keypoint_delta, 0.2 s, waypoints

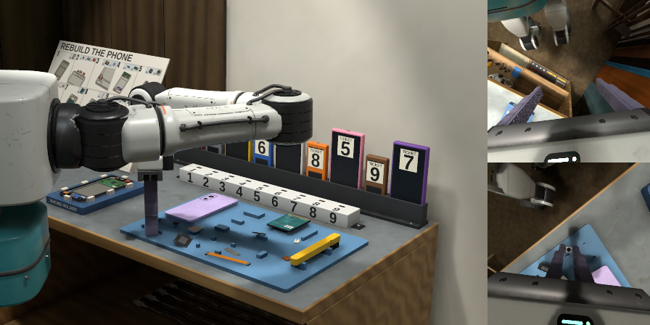R -175 616 1486, 0 100 0, -10 0 99, 20. L -620 459 1490, 0 100 0, -100 0 -3, 128. Camera 639, 0 31 95, 100 -1 0

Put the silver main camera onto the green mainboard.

R500501500500500504501500495 L500500500
